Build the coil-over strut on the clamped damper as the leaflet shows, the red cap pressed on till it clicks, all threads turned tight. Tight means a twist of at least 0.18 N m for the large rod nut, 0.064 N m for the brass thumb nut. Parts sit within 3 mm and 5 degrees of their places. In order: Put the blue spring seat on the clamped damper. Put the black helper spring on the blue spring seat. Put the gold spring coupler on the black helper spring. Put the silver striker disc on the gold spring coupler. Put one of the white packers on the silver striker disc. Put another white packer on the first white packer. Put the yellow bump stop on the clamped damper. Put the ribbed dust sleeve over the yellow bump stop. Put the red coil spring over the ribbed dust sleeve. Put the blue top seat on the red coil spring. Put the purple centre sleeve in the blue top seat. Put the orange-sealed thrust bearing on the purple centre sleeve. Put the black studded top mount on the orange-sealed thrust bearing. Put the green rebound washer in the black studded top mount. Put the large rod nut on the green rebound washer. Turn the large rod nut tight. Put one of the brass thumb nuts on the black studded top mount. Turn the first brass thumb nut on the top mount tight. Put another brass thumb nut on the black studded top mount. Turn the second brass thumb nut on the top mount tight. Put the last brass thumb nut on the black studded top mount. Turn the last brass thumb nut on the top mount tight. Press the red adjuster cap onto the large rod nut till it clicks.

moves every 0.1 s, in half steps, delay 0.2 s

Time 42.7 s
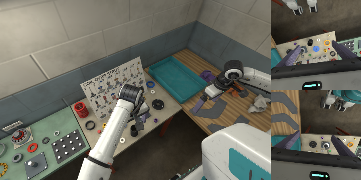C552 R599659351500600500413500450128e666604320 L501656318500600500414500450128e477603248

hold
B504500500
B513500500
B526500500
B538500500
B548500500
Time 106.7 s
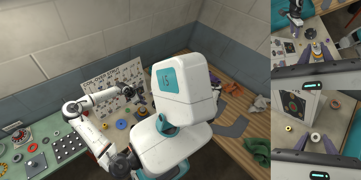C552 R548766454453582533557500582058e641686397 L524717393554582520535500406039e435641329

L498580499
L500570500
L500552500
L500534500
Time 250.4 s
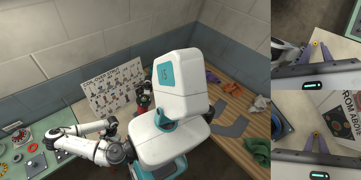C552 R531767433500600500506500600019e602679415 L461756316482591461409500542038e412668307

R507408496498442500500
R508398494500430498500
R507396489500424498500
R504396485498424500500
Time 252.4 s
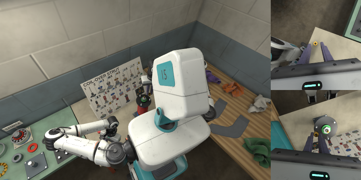C552 R532701399500600500402500479019e604648416 L461756316482591461409500542038e412668307

hold
R503502488
R508504477
R507512479
R503520486500500500500
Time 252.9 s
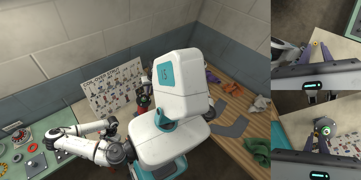C552 R532701398500600500402500478019e603648417 L461756316482591461409500542038e412668307

R501524494
R500520500
R500512500
hold
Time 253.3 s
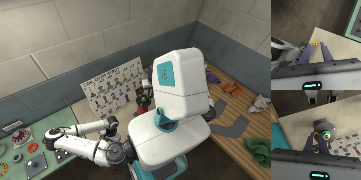C552 R533705395500600500402500478019e604650417 L461756316482591461409500542038e412668307

R500500500
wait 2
R500508500
R500514500
R500516500
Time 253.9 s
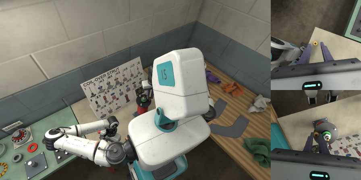C552 R533706395500600500402500478019e604651417 L461756316482591461409500542038e412668307

R498512500
hold
R498502500502508500500
R502502500502546500500e502490499
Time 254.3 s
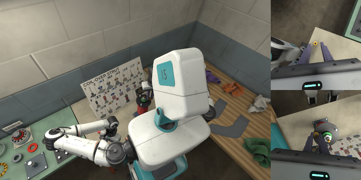C552 R533709395500600500402500478019e604652417 L461756316482591461409500542038e412668307

R504502499500588500500
R505502497500610500500
R505502497500612502500e509488496
R503502495500612502500
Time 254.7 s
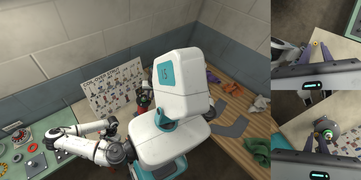C552 R534709395500600500401500512019e605651417 L461756316482591461409500542038e412668308

R503502495500612500500
R501502494500612500500e503482497
R500502492500614500500 L500500500
R500502494500614500500
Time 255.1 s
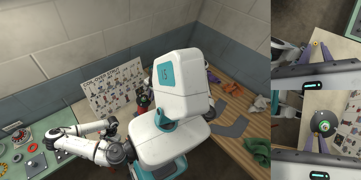C552 R535709394500600500443500582019e606648416 L461756316482591461409500542038e412668307

R498502493500612500500
R496502493500612500500
R495502495500612500500e495482497
R493502494500612500500
